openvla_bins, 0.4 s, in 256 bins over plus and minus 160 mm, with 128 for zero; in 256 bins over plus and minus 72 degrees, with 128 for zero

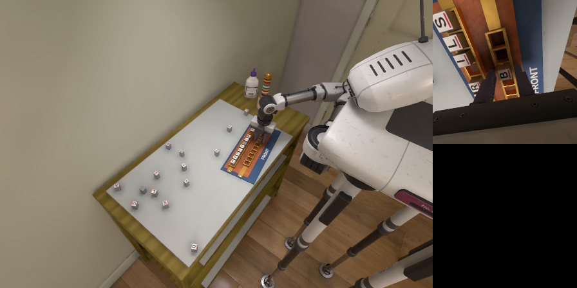R 220 -27 1229, -1 65 76, 87 38 -30, 33. Base. Camera 967, 1 -65 -76

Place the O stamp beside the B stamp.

122 121 108 128 123 122 78 128 128 128
